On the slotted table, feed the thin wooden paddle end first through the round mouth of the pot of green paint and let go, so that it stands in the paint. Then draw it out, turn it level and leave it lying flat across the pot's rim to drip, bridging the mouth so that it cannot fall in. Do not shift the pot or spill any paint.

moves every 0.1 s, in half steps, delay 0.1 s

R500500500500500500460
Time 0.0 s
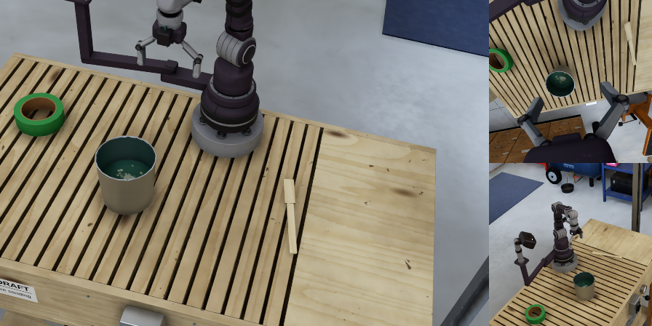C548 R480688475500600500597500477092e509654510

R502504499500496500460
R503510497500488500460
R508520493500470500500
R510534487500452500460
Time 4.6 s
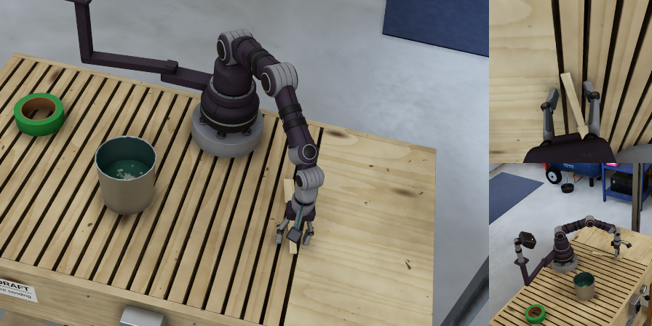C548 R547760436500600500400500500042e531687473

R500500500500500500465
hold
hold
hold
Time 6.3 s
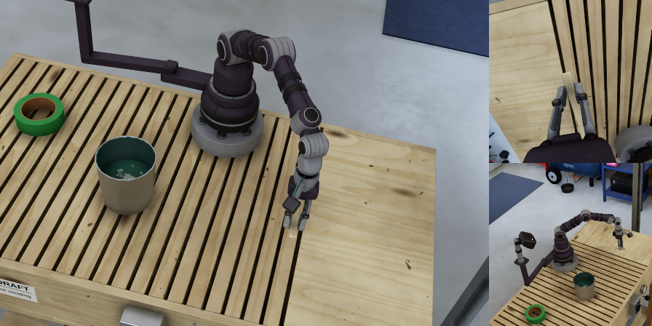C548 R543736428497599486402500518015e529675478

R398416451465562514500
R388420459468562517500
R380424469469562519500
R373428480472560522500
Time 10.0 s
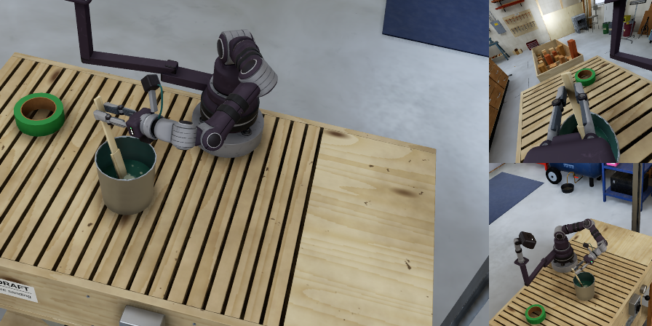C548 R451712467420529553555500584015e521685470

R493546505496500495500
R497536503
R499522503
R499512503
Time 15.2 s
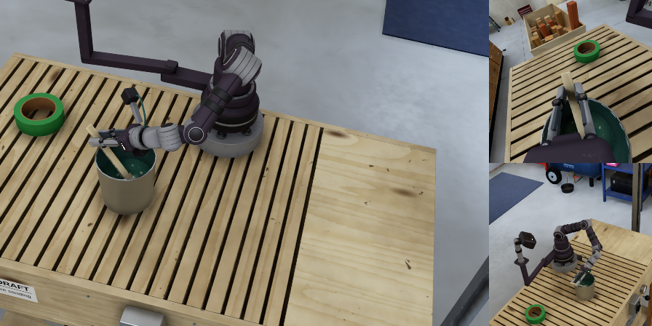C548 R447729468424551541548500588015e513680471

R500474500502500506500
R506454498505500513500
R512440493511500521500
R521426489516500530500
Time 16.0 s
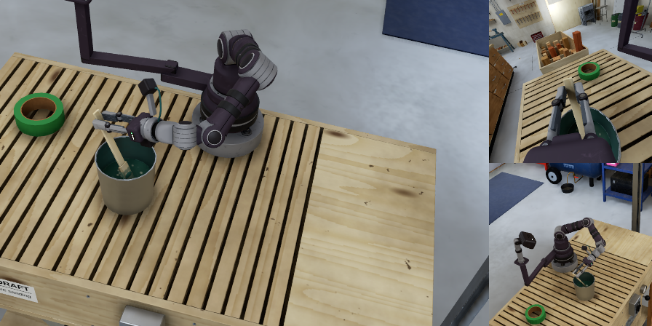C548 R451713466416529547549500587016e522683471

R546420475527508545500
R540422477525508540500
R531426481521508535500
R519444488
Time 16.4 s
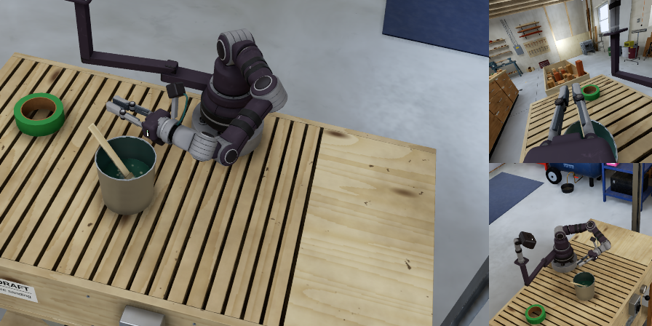C548 R458700462415501553553500585003e527695469

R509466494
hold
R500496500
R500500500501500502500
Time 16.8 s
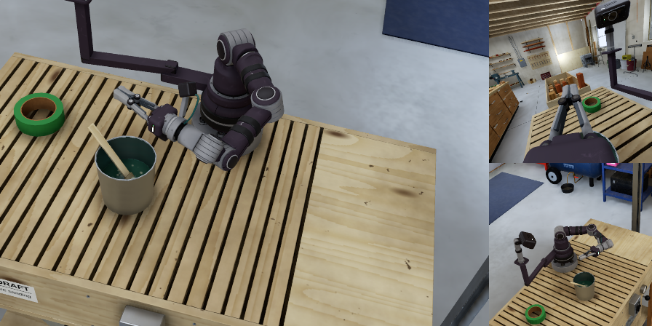C548 R461692461417491554555500584000e527699469

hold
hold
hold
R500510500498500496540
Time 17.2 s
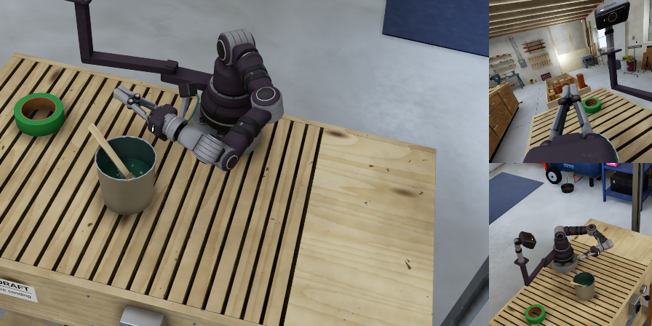C548 R461692461417490554555500584000e527700469

R498524501494500491540
R494552502489498483540
R491578506483498474540
R486606508479496465534
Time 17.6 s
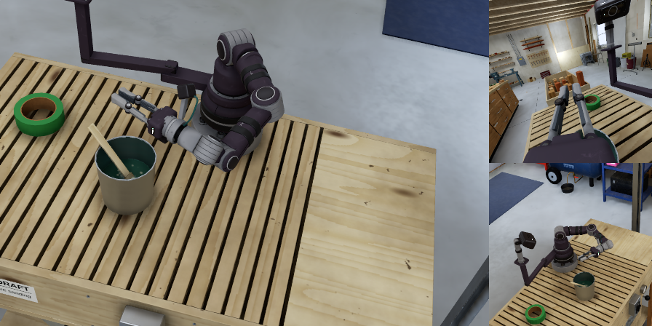C548 R461695461416493554554500584008e527699469

R485622510475496459500
R487624510475496459500
R491612506476496462500
R497586503482498473500
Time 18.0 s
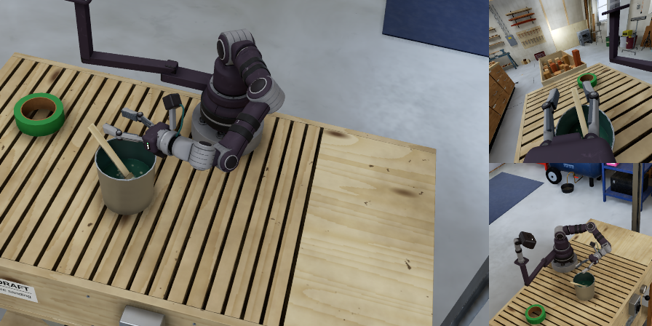C548 R458714462416518552553500585046e525693469

R498560501
R500534500
hold
hold
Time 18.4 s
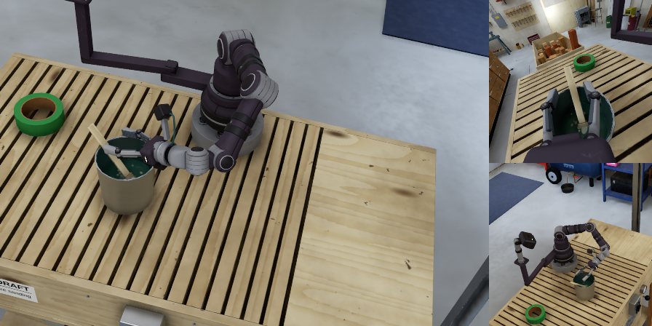C548 R457726463419531549552500585046e522691469

hold
hold
R491504506
R480508510501498497500
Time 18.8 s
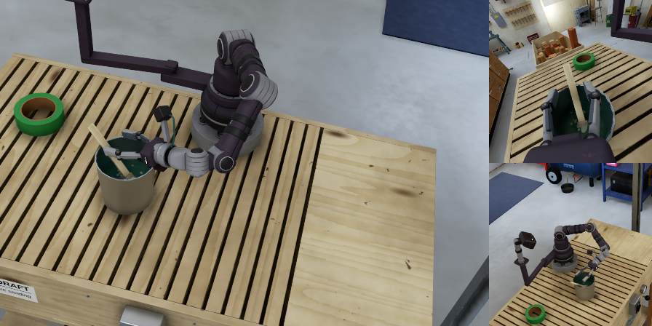C548 R457726463419532549552500585046e522691468

R464514519
R456518524500496496500
R457518526
R465516521
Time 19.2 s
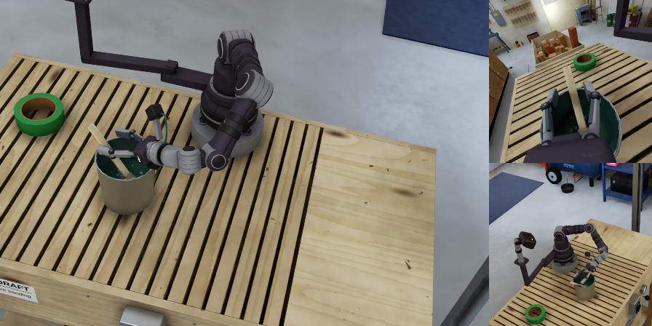C548 R453728465419532549551499586046e519690468

R479510513499498498500
hold
hold
R500500500500500500460
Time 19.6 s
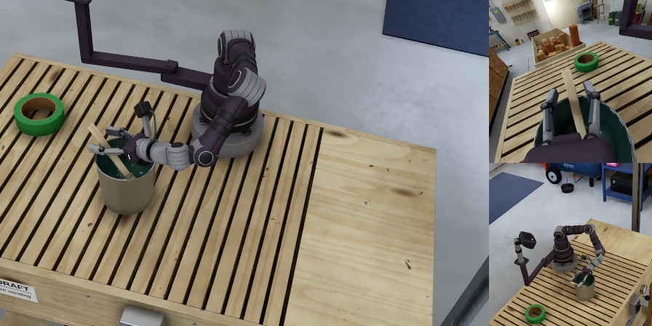C548 R448730468419533548550499587046e516689468

R500500500500500500460
R500500500500500500460
R500500500500500500460
R500500500500500500465
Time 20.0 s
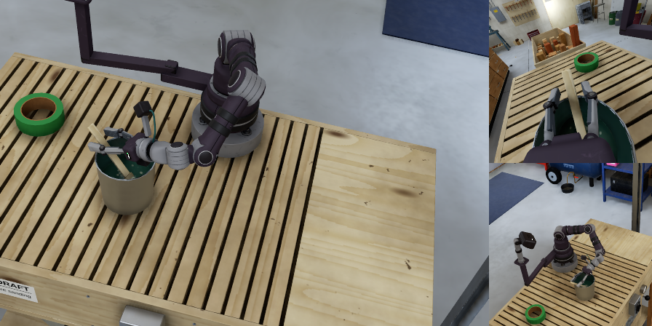C548 R448730468419534547550499587035e516689468

hold
hold
hold
hold
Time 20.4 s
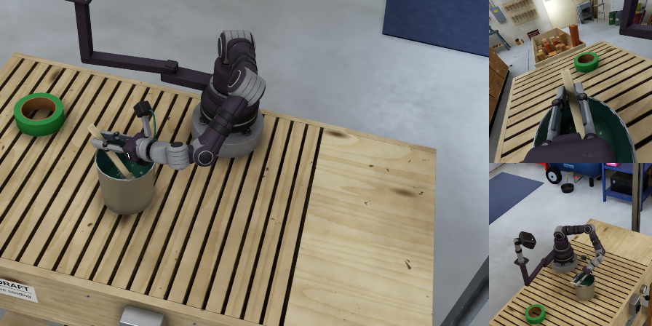C548 R448730468419534547550499587015e516689468

hold
R500488500501500502500
R500474500502500506500
R504454498507500512500
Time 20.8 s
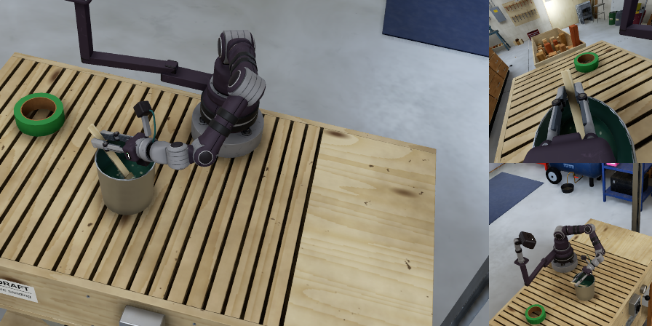C548 R448730468419533547550499587015e516689468

R510440494510500520500
R521428487516500528500
R528418484519500536500
R536414481523502540500
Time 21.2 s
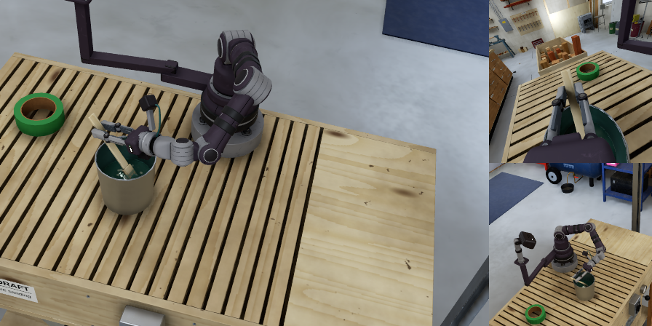C548 R450721467416524549550499587015e520689469

R540412477524502544500
R544414476525502546500
R543418474525502546500
R539420478523502540500
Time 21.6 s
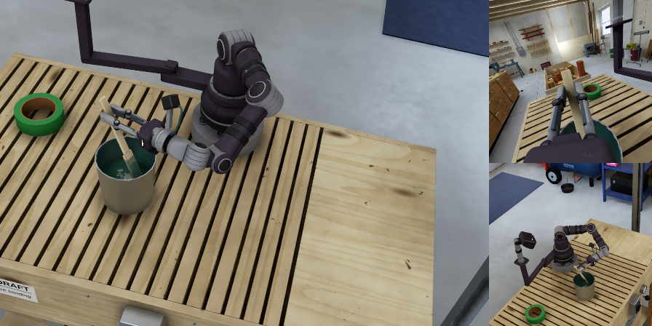C548 R455707464414498551551499586015e526697469

R527424482521502535500
R514436492
R502450499507500512500
R498470501
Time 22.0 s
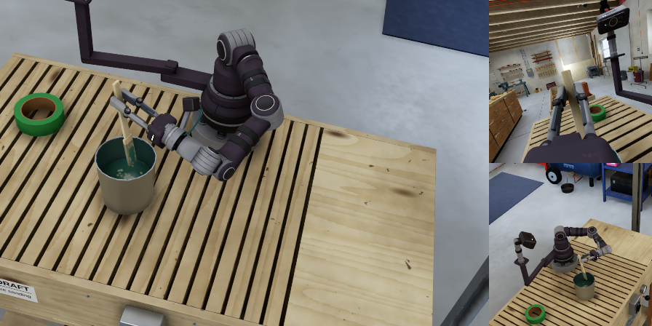C548 R460695461417475550552500585015e528705469

hold
hold
R498498501
hold
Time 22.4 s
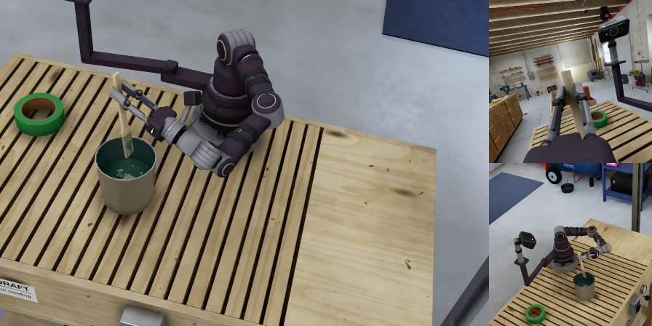C548 R460691461418473550552500586015e528703469

hold
R500500500
hold
hold
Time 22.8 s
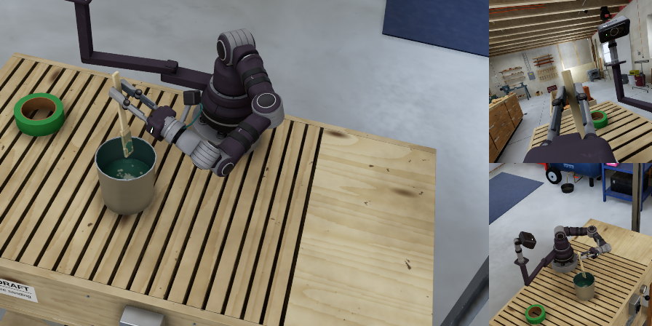C548 R460691461418473550552500586015e528703469

hold
hold
hold
hold
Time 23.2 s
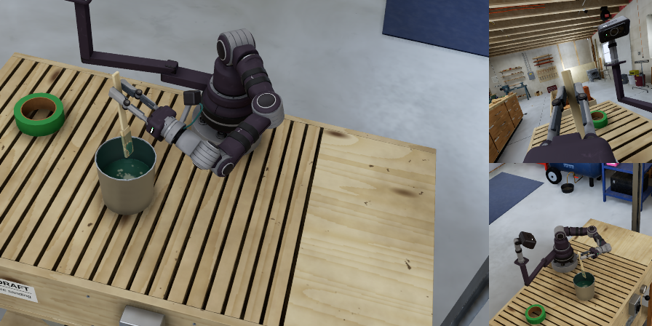C548 R460691461418473550552500586015e528703469

hold
hold
hold
hold
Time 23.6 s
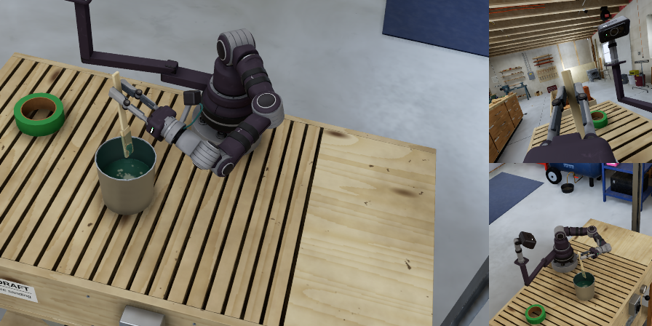C548 R460691461418473550552500586015e528703469

hold
hold
hold
hold
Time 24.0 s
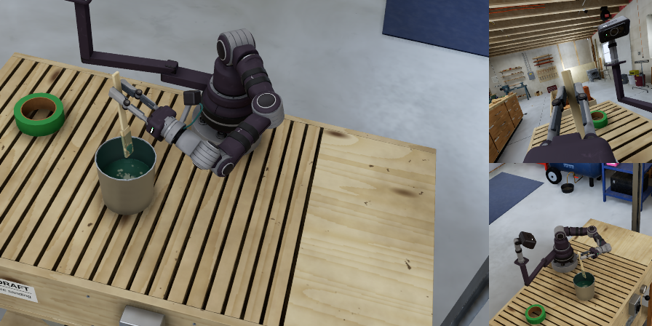C548 R460691461418473550552500586015e528703469

hold
hold
hold
hold
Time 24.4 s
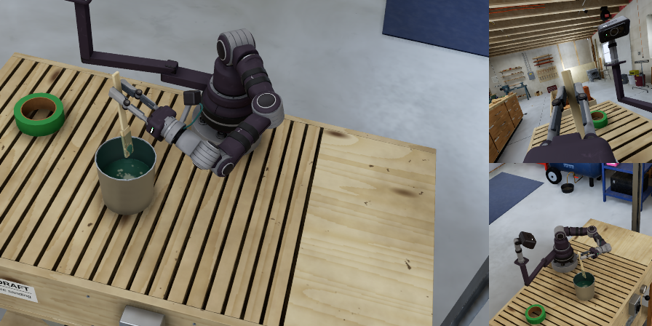C548 R460691461418473550552500586015e528703469

R493500505496500495500
R484502509493500488500
R469504519486500476500e487442499
R455510527479500463500
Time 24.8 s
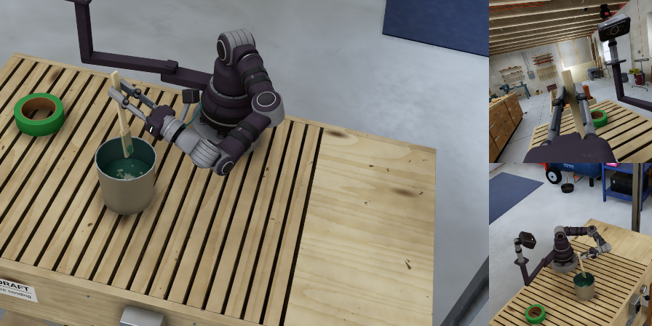C548 R459691461417475550552500586015e528702469

R443520534470500452500
R436530539466500443500
R434542540461500436500
R436552539460500434500
